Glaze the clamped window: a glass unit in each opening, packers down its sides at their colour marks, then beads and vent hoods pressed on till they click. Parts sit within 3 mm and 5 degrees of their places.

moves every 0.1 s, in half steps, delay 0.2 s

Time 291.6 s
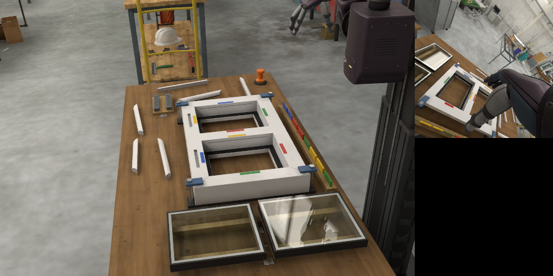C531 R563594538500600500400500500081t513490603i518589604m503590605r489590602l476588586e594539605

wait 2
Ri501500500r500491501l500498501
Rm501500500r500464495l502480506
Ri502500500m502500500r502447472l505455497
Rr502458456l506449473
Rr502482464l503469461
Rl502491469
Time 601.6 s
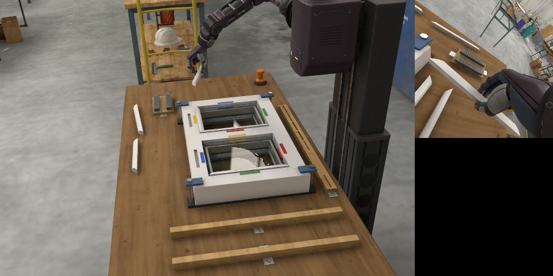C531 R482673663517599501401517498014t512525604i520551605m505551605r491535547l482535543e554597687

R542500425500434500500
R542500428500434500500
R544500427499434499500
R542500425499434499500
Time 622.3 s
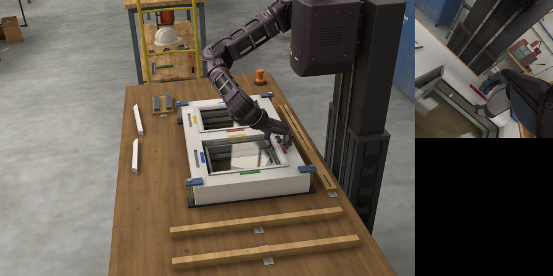C531 R544683537507600500598493516030t513518605i520560605m505561606r492534554l481534548e499631592

R476496500r500500501
R473508500
R480518501
R494522500l500499501
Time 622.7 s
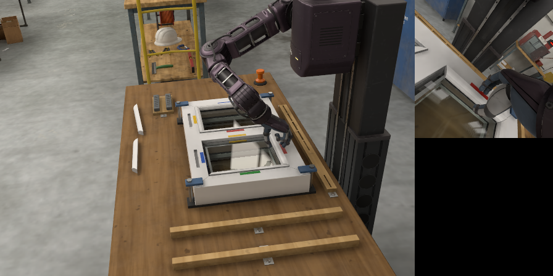C531 R539683537500600500599500516030t513518605i520560605m505561606r492534555l482534549e498629592

R500526500m500499500
R499530501i500501501
R496530499i500503502
Rm500502502
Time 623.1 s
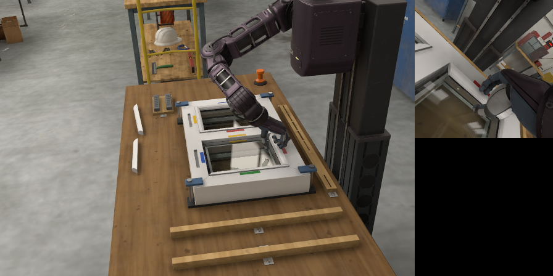C531 R540684537502600500599498516027t513518605i520557604m505559604r492534556l482533550e498630592

R493526499500500506500i500505502
Ri501506503m501503503
Ri501507503m501504503
hold
R494526500i500508503m500504503
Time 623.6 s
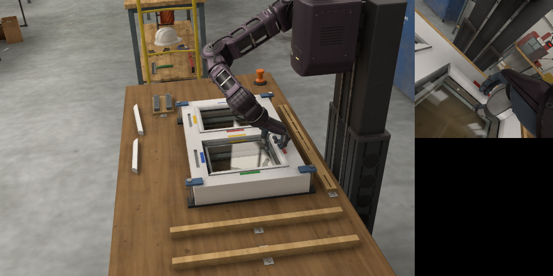C531 R540684537502600500599498516027t513518605i520557604m505559604r492534556l482533550e498630592

R494508500499500510500m500505502
R493484502498504514500t500501500m500504502e487474502
R478458504497518524500i501507501m501502501e473442516
R457436510498538530500i501500499m500498500e465422533
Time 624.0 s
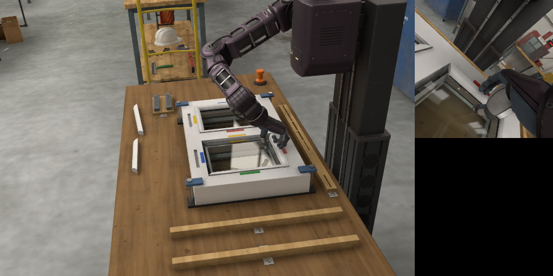C531 R538682537497600500599503514032t513519605i520564607m505563607r492534556l482533550e497628592

R433446515500556524500i500496499m500497499e468436560
R416468519501570511500i500495499e478462579
R406484521500574503500
R405486520500576500500i500498499m500499499
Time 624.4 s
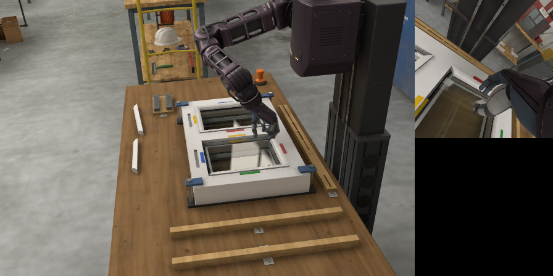C531 R526673539484599503597516481029t513519605i520561606m505560606r492534556l482533550e491616602

R406486518500574500500
R408486517500574500500
R408488517500574500500
R406488518501574501500
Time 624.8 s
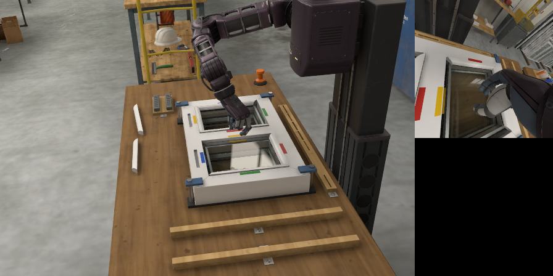C531 R505670544489599512570516431028t513519605i520559605m505559605r492534556l482533550e491614617

R406486518501574501500e503478545
R406486518500574503500e502476537
R408486520499574501500
R406486518499576501500
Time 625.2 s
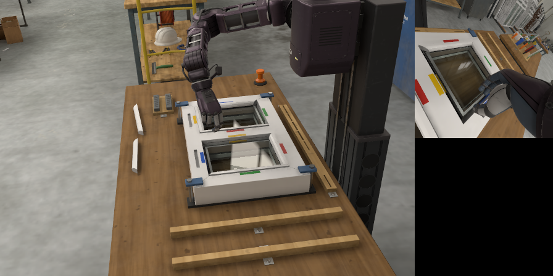C531 R486667548496599516527517405028t513519605i520559605m505559605r492534556l482533550e491610626

R408486520500576500500
R408486517500574500500
R406486518501574501500
R406486518501574501500
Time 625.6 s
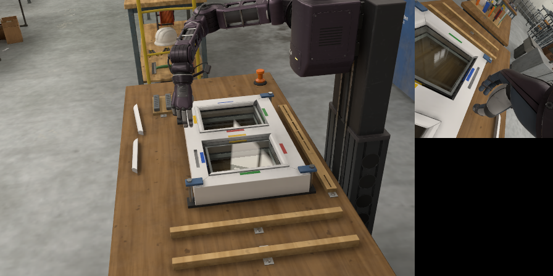C531 R469665552504599516482516403028t513519605i520559605m505559605r492534556l482533550e492608630

R406486521501576501500e495482488
R408486520499576501500e493482481
R408486520500576503500
R409486518501574501500
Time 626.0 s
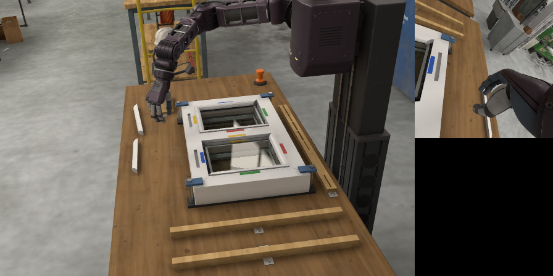C531 R451662556511599512437517425028t513519605i520559605m505559605r492534556l482533550e491605628

R409486518501574501500
R409486518500574500500
R424488516501564501500
R443490511501548501500
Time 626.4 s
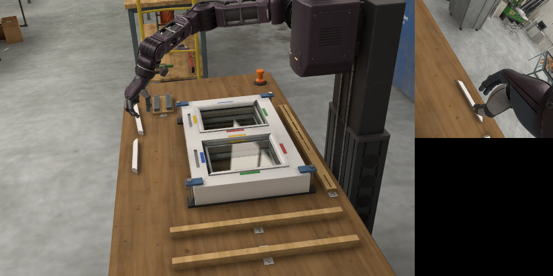C531 R432659560516599505408517466028t513519605i520559605m505559605r492534556l482533550e489604618

R469494505501528501500
R489498501
hold
hold
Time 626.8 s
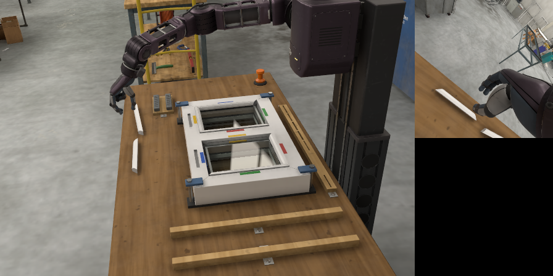C531 R424658562517599502402517488028t513519605i520559605m505559605r492534556l482533550e489604611

hold
hold
R503498497
R505498497
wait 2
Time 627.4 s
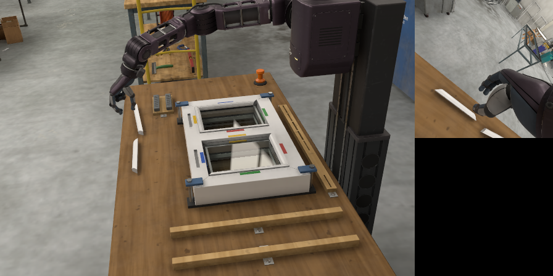C531 R424658562517599502402517488028t513519605i520559605m505559605r492534556l482533550e489604611

hold
hold
R503508497e500504497
R503522497e500518500
R503540497e500538500
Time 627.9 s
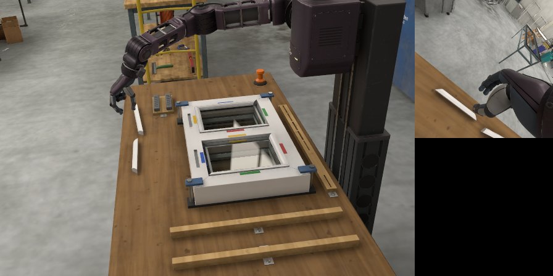C531 R424659562517599502402517488028t513519605i520559605m505559605r492534556l482533550e489604611

R501552499e500552500
R501556499e500554500
R501552499e500552500
R504540498e500546503
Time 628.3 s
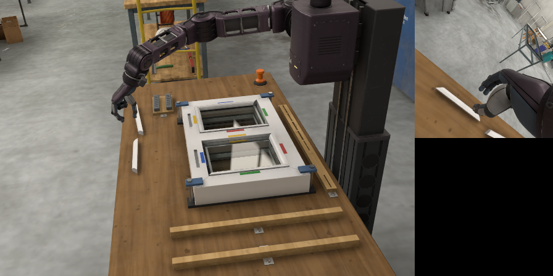C531 R424670562517599502402517488028t513519605i520559605m505559605r492534556l482533550e489613611

R504524498e502530504
hold
hold
hold
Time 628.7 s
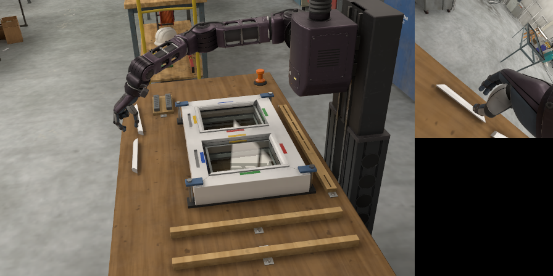C531 R424674562517599502402517488028t513519605i520559605m505559605r492534556l482533550e489619611

hold
R501500499
R501504499
R501528501
R503556503
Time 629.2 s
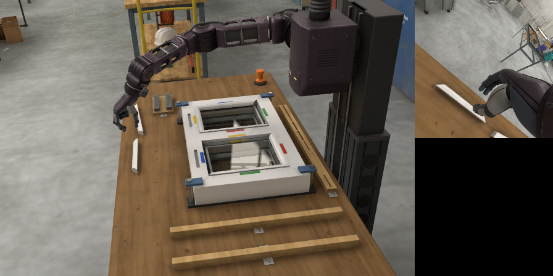C531 R424675562517599502402517488028t513519605i520559605m505559605r492534556l482533550e489619611

R503576503
R501576501
R503566500
R504552498
